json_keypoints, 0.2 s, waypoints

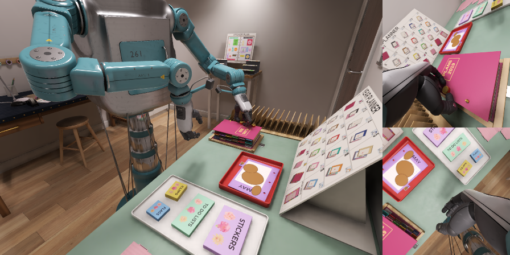R 389 3 131, -15 77 -62, 12 -61 -79, 30, tips 15 24 125, 21 70 126, 4 69 126. L 409 280 50, -1 -1 -100, -92 38 1, 16, tips 17 -25 106, 17 -68 108, 6 -43 74. Base. Camera 794 -447 427, -63 64 -44, 72 69 -2
{"right": {"points": [407.1, -89.8, 205.6, 386.3, 18.0, 151.1, 392.1, -12.4, 111.8], "thumb": [14.7, 24.5, 124.5], "index": [21.3, 69.5, 126.0], "middle": [3.9, 69.4, 125.6]}, "left": {"points": [410.1, 281.3, 170.5, 392.2, 286.9, 50.6, 425.5, 273.2, 50.4], "thumb": [17.2, -24.9, 106.4], "index": [17.0, -68.5, 107.8], "middle": [6.5, -43.4, 73.9]}, "base": [0.0, 0.0, 0.000]}

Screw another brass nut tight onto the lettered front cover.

{"right": {"points": [407.2, -89.8, 205.4, 386.4, 17.9, 150.8, 392.2, -12.5, 111.5], "thumb": [14.8, 24.4, 124.5], "index": [21.3, 69.5, 126.1], "middle": [3.9, 69.5, 125.6]}, "left": {"points": [409.0, 282.2, 170.5, 393.4, 280.9, 50.5, 424.2, 284.1, 50.5], "thumb": [17.2, -29.9, 106.4], "index": [17.0, -63.5, 107.8], "middle": [6.5, -44.0, 73.4]}}
